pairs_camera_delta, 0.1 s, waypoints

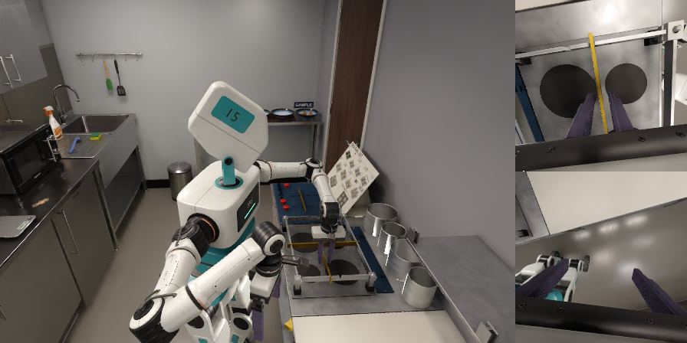R 27 381 846, 1 88 47, -35 45 -82, 128. L 284 376 1338, 0 88 48, -100 2 -4, 29. Base. Camera 1046, -1 -88 -47

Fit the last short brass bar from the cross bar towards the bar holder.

R: position x=+0 y=+0 z=-1 | L: position x=+0 y=-16 z=-8 rotation rx=+0.0 ry=-0.2 rz=-0.5 | base forward=+0 left=+0 turn_left=+0.0
